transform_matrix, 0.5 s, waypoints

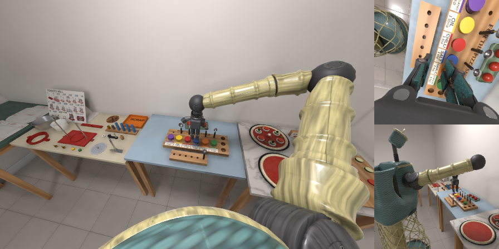R 603 -303 175, 1 0 -100, 82 -57 1, 32. Base. Head -24 41. Camera 127 -35 740, 69 -31 -66, -41 -91 0
matrix: 0.570 0.822 0.012 0.603 0.822 -0.570 0.003 -0.303 0.009 0.008 -1.000 0.175; gripper: 0.032
base: 0.000 0.000 0.000
head: -0.420 0.720

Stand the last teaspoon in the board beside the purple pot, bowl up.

matrix: 0.573 0.819 0.005 0.522 0.819 -0.573 0.008 -0.316 0.009 -0.001 -1.000 0.159
head: -0.408 0.715
